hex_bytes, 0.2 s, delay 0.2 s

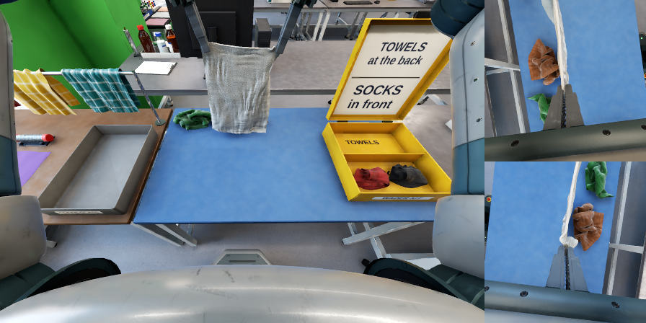R 124 218 614, -25 97 0, 0 0 100, 4. L -120 216 615, 25 97 0, 0 0 -100, 3. Base. Head 0 54. Camera 654, 0 82 58, 100 0 0

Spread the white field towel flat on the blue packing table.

7CF7ED8C87F27E4804FFF7D28078CB800800800FE4800800800800800
